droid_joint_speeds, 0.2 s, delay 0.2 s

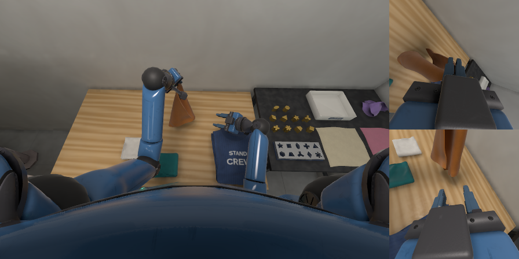R joints 10 -6 113 50 -80 -89, 493 -120 1066, 48 68 -56, 87 -31 37, 44. L joints -13 19 120 5 -95 50, 605 78 1225, 66 -23 -71, 35 -74 57, 7. Torso joints 836. Base. Head 0 63. Camera 94 0 1742, 46 0 -89, 0 -100 0

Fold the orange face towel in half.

[0.05, -0.26, -0.13, 0.47, 0.35, 0.00, 0.53, -0.31, 0.15, 0.01, -0.71, -0.31, -0.36, 0.92, 0.000, 0.000, 0.000, 0.00, 0.00, 0.00]
